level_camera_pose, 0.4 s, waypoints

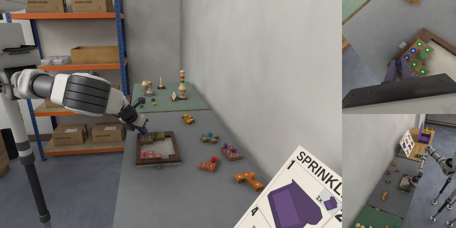R -134 460 974, 31 77 55, 87 0 -48, 15. Base. Camera 507, 0 36 93, 100 1 0
R466615493531577555587500452015 B500500500

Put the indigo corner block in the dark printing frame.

R466616493531577555587500451026 B499500500
